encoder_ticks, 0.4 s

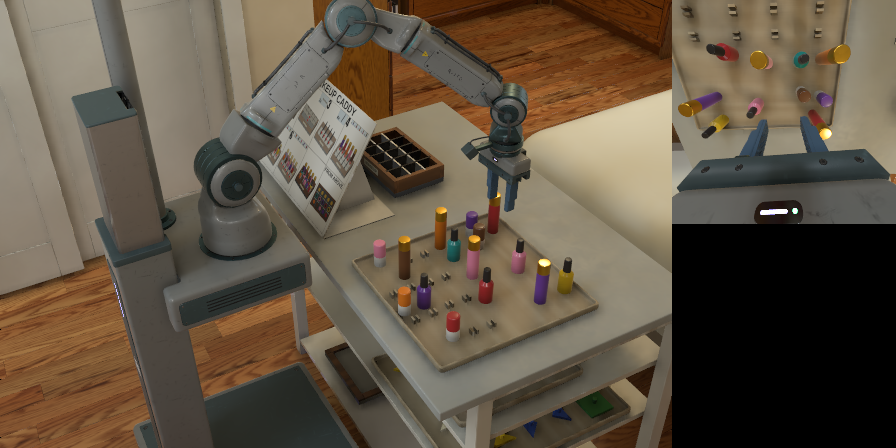R joints 1 42 -29 90 25 56 -42, 589 -174 157, -1 1 -100, -6 100 1, 46. Torso joints 488. Camera -311 -1344 1161, 33 74 -59, 90 -44 -5
2058,2524,1713,3069,2331,2684,1569,46,488

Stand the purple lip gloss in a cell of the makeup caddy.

2180,2570,1722,2984,2331,2715,1477,46,487
